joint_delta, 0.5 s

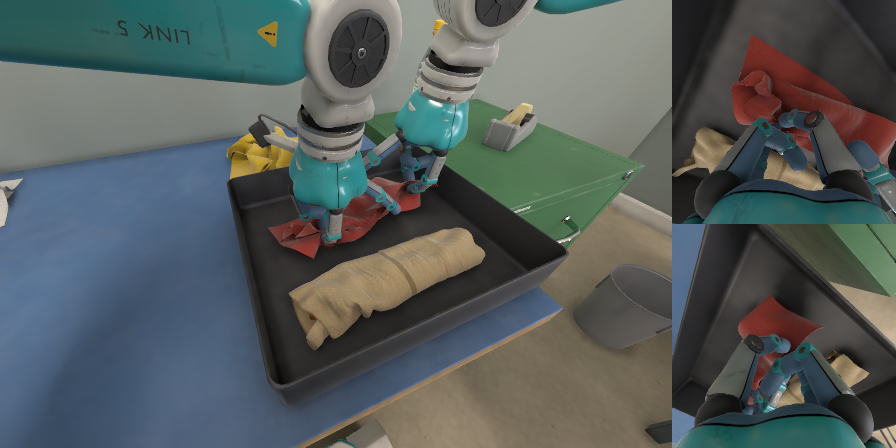R joints 53 66 -69 122 64 -75 -100, 393 -274 53, 15 1 -99, -97 19 -14, 0, tips 0 0 117, -18 0 79, 0 12 125, -102 0 103. L joints 79 -6 -83 67 -113 79 80, 380 -131 29, 15 0 -99, 97 -18 15, 0, tips 0 2 119, -17 0 79, 0 -12 125, -98 0 106. Torso joints 465. Base. Head -26 43. Camera 151 -36 264, 66 -32 -68, -43 -90 0

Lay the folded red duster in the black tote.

R498470491498479491525500t500501500i500500500m500497499r500500500 L493526494545494503519499t500498498i500500500m500504498r500500501 B500500500 E500500
